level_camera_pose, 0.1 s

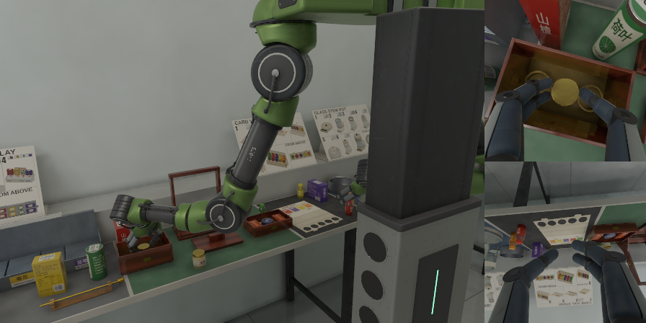R 369 498 1168, -33 71 62, -88 0 -48, 20, tips 0 -19 146, 12 18 147, -12 18 147. L -376 600 1059, -28 88 38, 81 0 59, 41, tips 0 30 144, 12 -27 146, -12 -29 146. Base. Camera 664, -1 27 96, 100 4 0
R592624542467571562412500452020t500500500i500500500m500500500 L406650515472588538581500559041t500500500i500500500m500500500 B500500500

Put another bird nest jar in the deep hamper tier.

R592624542466571562412500452020t500500499m500501500 L406643515472588538581500559042t500500501i500498500
